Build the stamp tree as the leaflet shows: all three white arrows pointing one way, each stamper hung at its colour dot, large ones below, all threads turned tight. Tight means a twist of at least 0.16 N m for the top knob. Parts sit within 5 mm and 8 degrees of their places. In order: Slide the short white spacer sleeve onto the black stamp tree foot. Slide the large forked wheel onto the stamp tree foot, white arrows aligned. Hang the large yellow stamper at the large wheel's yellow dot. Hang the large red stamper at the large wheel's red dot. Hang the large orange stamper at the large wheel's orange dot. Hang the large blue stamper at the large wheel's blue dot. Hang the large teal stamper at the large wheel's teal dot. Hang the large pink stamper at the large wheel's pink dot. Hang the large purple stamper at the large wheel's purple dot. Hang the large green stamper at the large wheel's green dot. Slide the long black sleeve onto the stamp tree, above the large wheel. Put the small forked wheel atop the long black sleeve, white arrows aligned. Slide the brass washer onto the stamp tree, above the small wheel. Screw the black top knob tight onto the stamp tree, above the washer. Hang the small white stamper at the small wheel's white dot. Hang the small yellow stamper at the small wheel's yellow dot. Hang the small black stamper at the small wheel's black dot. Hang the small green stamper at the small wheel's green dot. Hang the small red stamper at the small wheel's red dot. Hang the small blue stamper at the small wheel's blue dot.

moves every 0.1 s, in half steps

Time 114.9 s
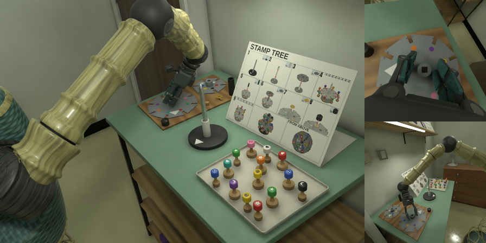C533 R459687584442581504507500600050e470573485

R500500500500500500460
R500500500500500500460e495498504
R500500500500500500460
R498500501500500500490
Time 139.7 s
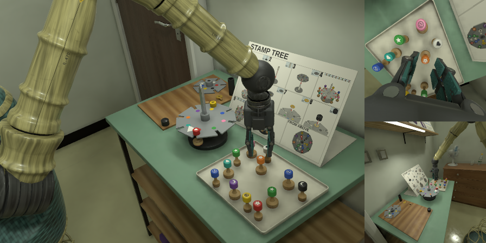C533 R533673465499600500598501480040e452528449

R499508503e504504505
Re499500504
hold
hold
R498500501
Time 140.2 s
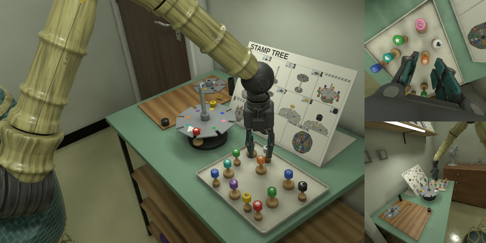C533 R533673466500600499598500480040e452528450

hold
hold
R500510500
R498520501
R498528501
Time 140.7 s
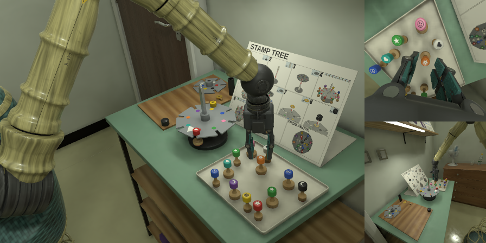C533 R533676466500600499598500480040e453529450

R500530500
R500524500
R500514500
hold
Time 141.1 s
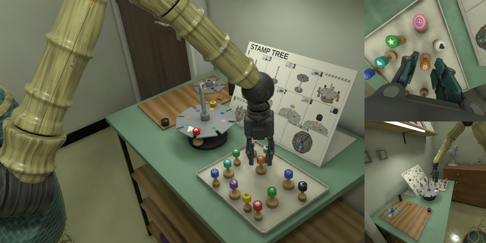C533 R533681466500600499598500480040e457532451

hold
R500500500500500500460
hold
hold
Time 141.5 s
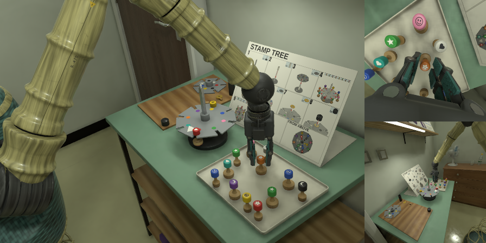C533 R533681466500600499598500480021e457532451

hold
hold
hold
R498484501
R496466501
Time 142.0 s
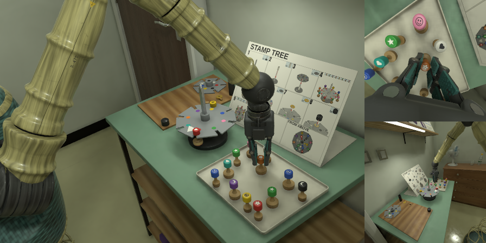C533 R533680466500600499598500480020e456531450

R485444505
R471432513e439464501
R448436527e425464510
R425448539e418464514
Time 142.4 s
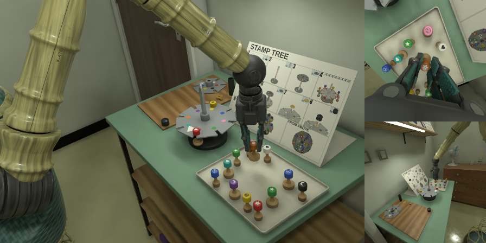C533 R526667469500600500598500480020e444524451

R415456543e412466516
R412458546e412470514
R411462548e413476512
R412468550e414480514
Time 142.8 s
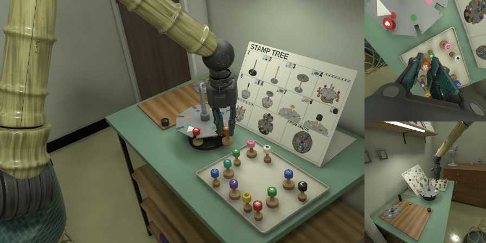C533 R508658479501600499598499480020e424518454

R411474553
R412476557
R413484559
R411490561e451488492
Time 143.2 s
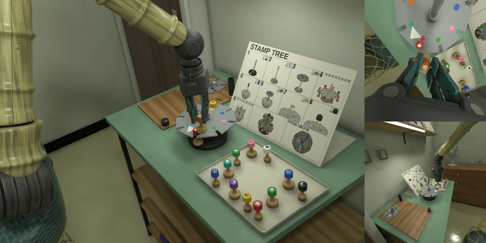C533 R488653491501600499598499480020e406515458

R412498563e479484471
R417502565e498486469
R421508570e506492481
R425516575e518498491
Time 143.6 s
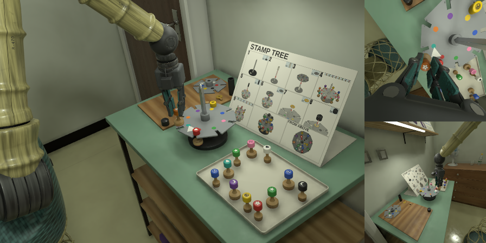C533 R470654506501600499598499480020e402513454

R433526581e529508509
R449534584e540516524
R476548581e546530545
R503556573e545540561
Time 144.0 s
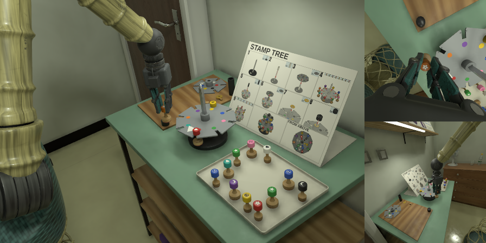C533 R460661523500600499598499480020e408516460

R522554551
R528542526
R525522506
R518506498
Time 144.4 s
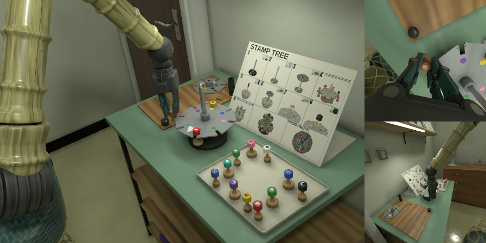C533 R465670530500600499598500480020e416523468

hold
R502500499
hold
hold
hold
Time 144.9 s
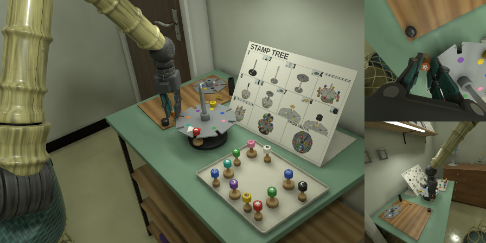C533 R466670530500600500598500480020e416523468

R509500497
R519500493
R526500491
R530498489
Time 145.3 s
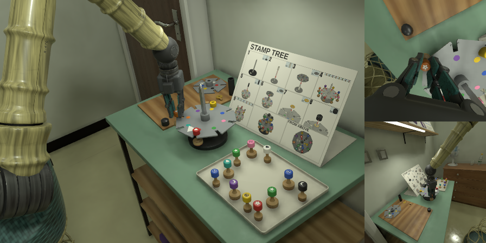C533 R470670529500600500598500480020e419523467

R524500489499500498500
R516502492
R508506497
R502508499500500500515
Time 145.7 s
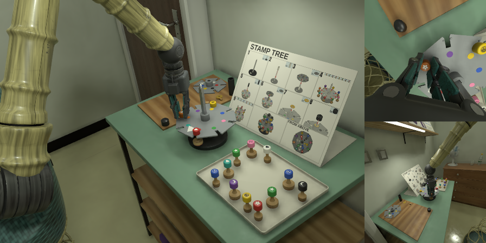C533 R474671527501600499598499480020e421523467

R500506500
hold
hold
hold
hold
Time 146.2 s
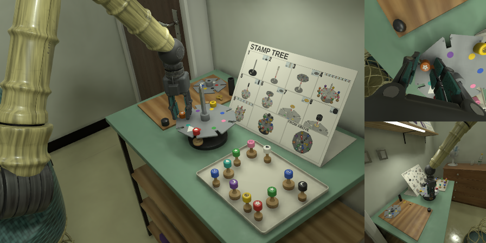C533 R474671527500600499598499480036e422524467

R500484500
R499468498
R500458489
R502460476
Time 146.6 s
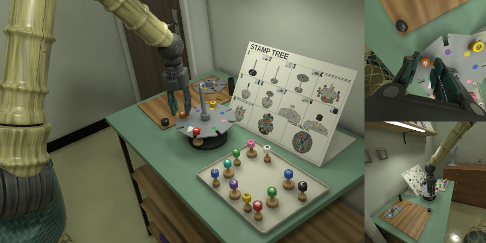C533 R474666526501600500598499480036e420521464

R507474449500498500500
R516486424
R529492409500498500500
R542492402500498500504
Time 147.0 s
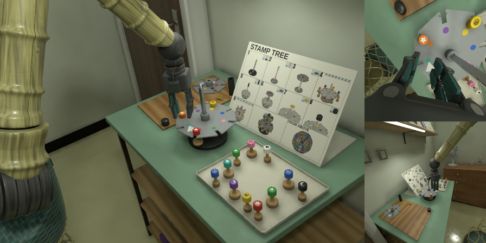C533 R477662511501600500598499481036e421516452

R554496407500496500500e531486444
R562500412
R569504420498498501500
R578506426497496499500
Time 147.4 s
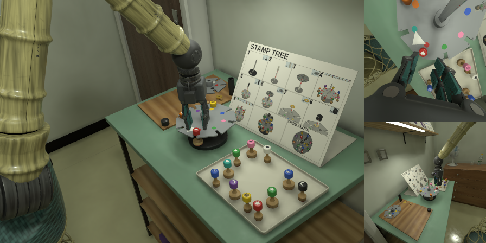C533 R490662491500600501599500483040e430514439

R583508430497496499500
R585508436
R589508439499498498500
R591508440499496498500
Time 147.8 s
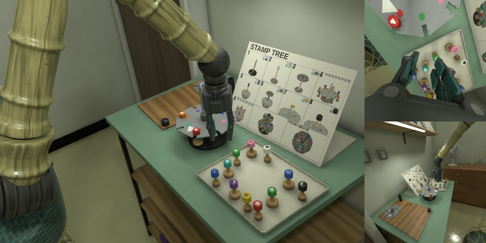C533 R508663476500600500599500486040e443516430

R591510438
R591510438
R589510439499498498500
R589510439499496498500e551526469
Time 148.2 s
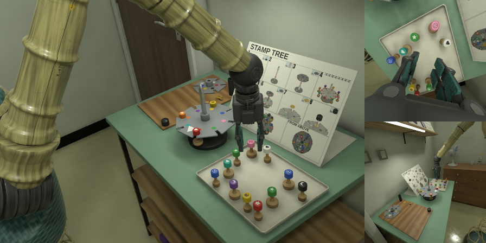C533 R528666462500600500599500488040e456522420

R589510439
R586512442497498499500
R572520451499498498500
R553528464499498498500
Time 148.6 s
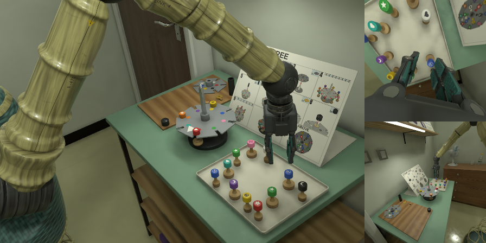C533 R545669450500600500599500490040e467528413

R527526482
R507520495
hold
hold
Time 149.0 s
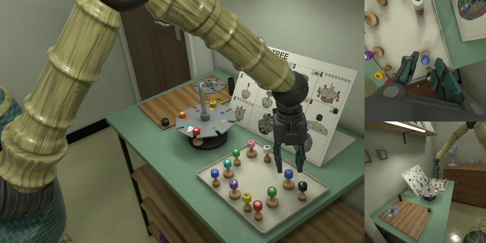C533 R549674447500600500600500490040e471532412

hold
hold
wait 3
R499498503
hold
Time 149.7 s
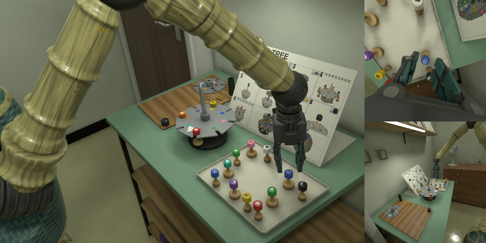C533 R549673447500600500600500490040e471531413

hold
hold
R498510501
R498520501
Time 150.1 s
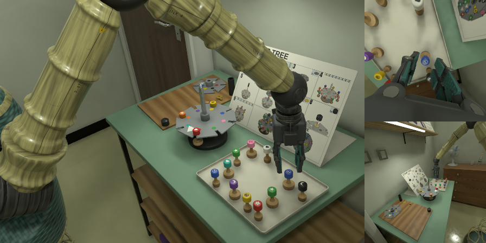C533 R549675447500600500600500490040e471532413

R500528500
R500532500
R498526501
R498514501
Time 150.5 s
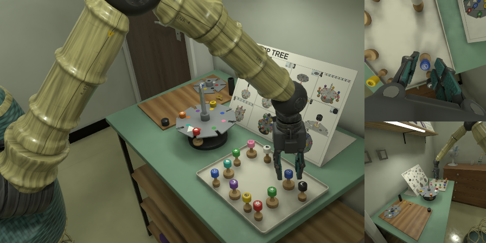C533 R549681447500600499600500490040e474535414

hold
hold
R500500500500500500460
hold
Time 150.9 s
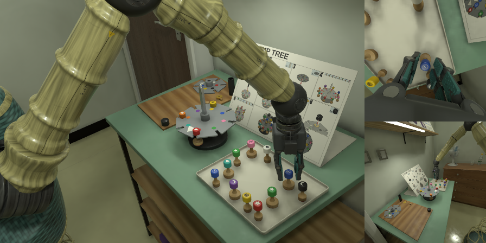C533 R549681447500600500600500490025e475535414

hold
hold
hold
hold
R498484501
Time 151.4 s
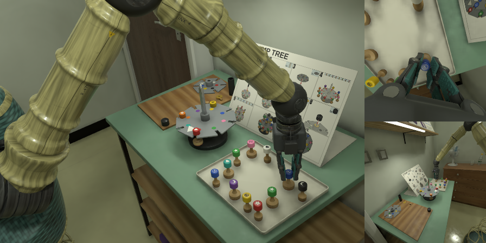C533 R549681447500600500600500490020e475535414

R499468503
R498450511500502500500
R497440527500504500500
R494450555500506500500
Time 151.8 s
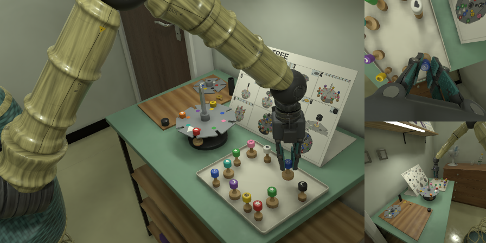C533 R549672450500600500599500489020e470531414

R492466579500510500500
R493478594500512500500
R492480598500512500500
R489480601500512500500
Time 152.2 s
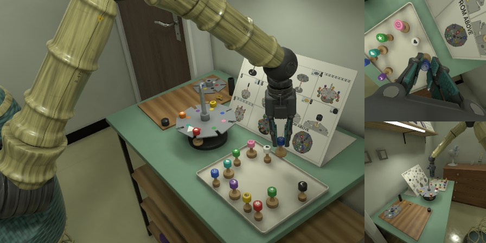C533 R548666469500600499598500480020e466530427

R487482602500514500500
R480488600500514500500
R478490599502514499500
R472494595502512499500e475510566
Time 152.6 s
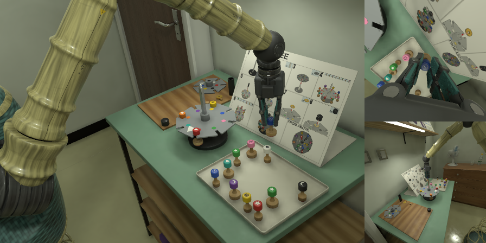C533 R544662491500600499595499470020e462532443

R468498590503512501500e474512564
R466504582500512500500e476512557
R463506577500512500500e476510551
R460508573502512499500e474510552
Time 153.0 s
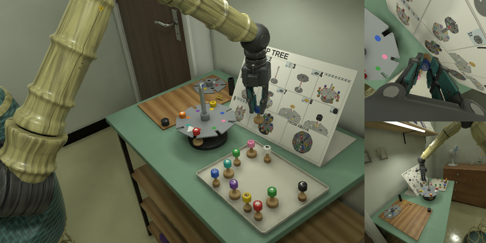C533 R537663510500600499592499461020e456535457

R455512571502512499500e471512551
R452514568500510500500e471512549
R452516564500510500500e472512546
R455520552501510502500e475512538
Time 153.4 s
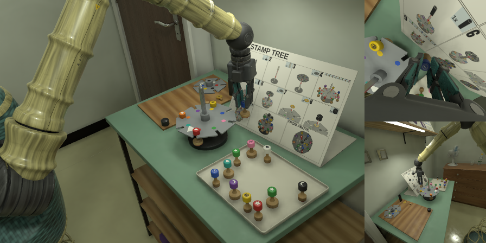C533 R528666525501600499589499454020e450537468

R463520539501506502500
R475514519
R485506505502502499500
R493502498
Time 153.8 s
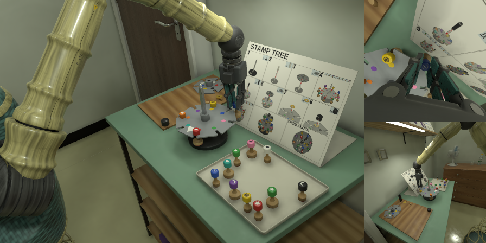C533 R522669531500600500587500451020e447539472

R497500499500500500500
hold
hold
hold
hold
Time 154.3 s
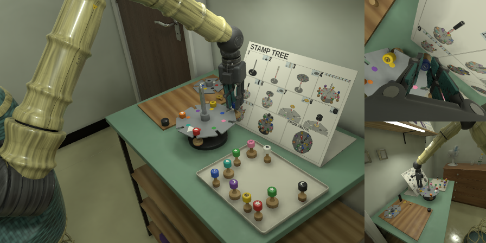C533 R522670531500600500587500451020e447539472

hold
R501500497
hold
hold
hold
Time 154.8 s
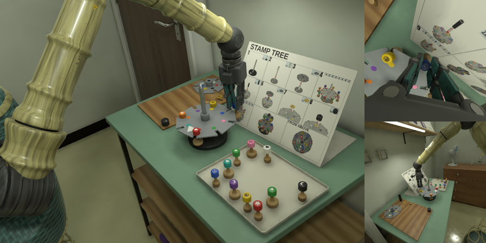C533 R522670530500600500587500451020e447539472

R490498497498500501500
R481498494499500503500
R473498490
R472500487
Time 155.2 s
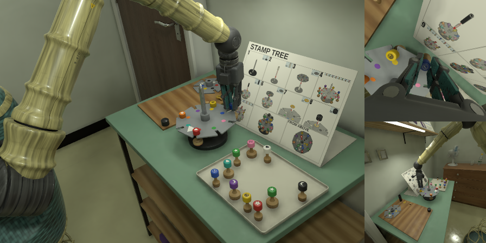C533 R518669529499600499587500451020e445537471

R474502488
R483502493
R490504497
R497508499500500500516
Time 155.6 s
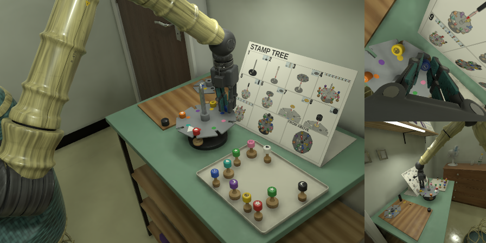C533 R514670527499600499587500451020e443535471

hold
R498502501
hold
hold
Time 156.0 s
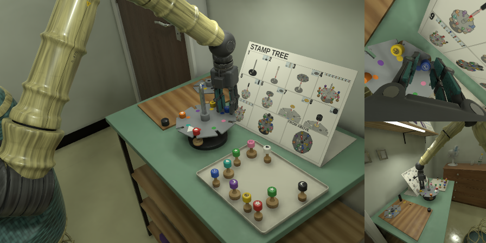C533 R514671527499600499587500451036e443536471

hold
R500484500
R499470498500500500504
R499462492
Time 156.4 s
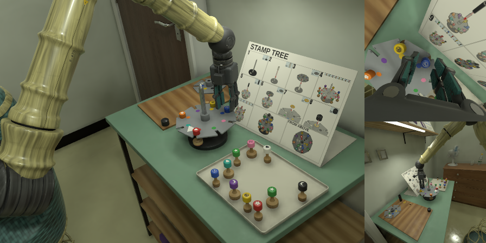C533 R514667527499600499587500451040e442534470

R499466479500502500500
R497480455500504500500
R494498430500508500500
R494506411500510500500
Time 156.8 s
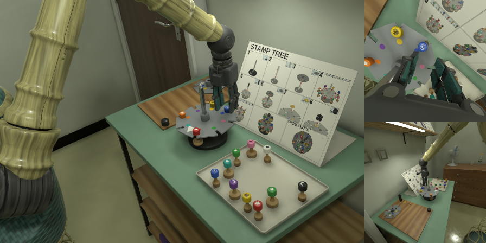C533 R513664515499600500585500447040e440529463

R491508401500510500500
R489506398500510500500e490472455
R491506397497510499500e491474457
R489508398497508499500e495476455
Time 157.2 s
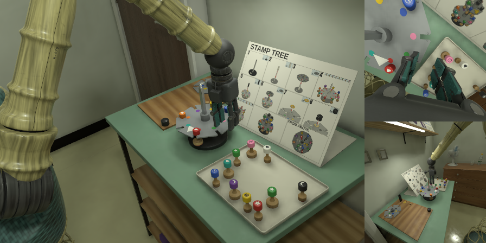C533 R511666493500600500580500441040e439523452

R489508398500508500500e496478453
R491510397500510500500e498480454
R491512403499510498500e502484457
R492520422497508499500
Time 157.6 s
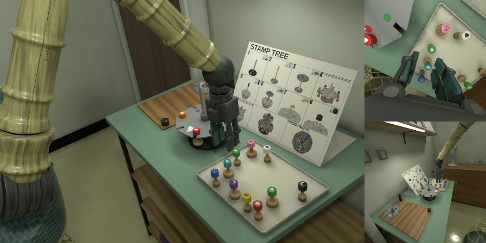C533 R508669471500600501576500435040e439518441

R495528444498506501500
R498526471
R499518492
R498508501
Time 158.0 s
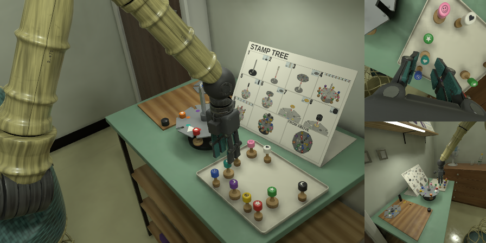C533 R508674465500600500575500434040e442519439

hold
hold
hold
hold
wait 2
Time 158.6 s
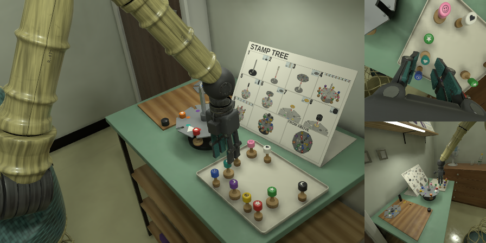C533 R507673466500600500575500434040e442519439

R500510500
R500520500
R500528500
R498532501
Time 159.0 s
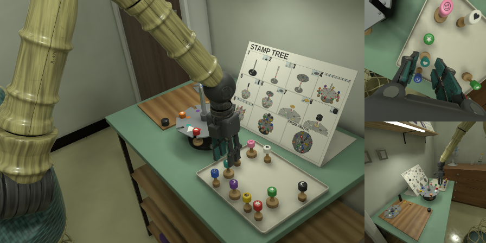C533 R508677466500600500575500434040e445520440

R498526501
R500514500
hold
hold
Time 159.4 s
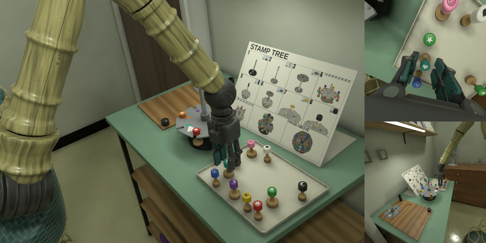C533 R508681466500600500575500434040e448522441

R498500501500500500460
hold
R500500500
hold
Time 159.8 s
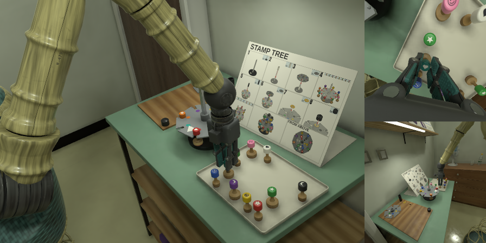C533 R507681466500600500575500434021e448522441

hold
hold
R500484500
R498468501
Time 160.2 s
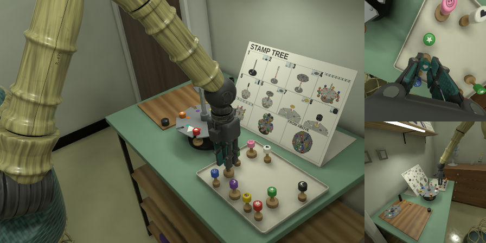C533 R508679466500600500575500434020e447522441

R487452507
R475446513
R452460527
R432478541
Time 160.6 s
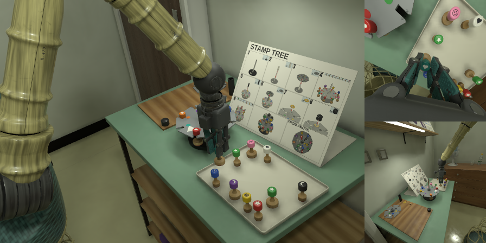C533 R500670470500600500575500434020e436516440

R420488550
R415492553
R414494558
R418496561e437496533
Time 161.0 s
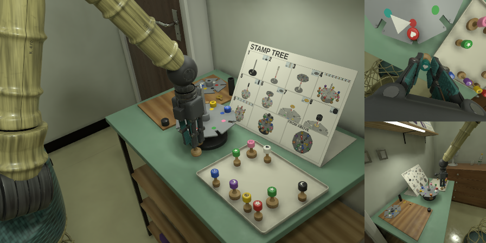C533 R482668482501600500575499434020e422514446

R420498567
R424498572
R436498576
R448502576
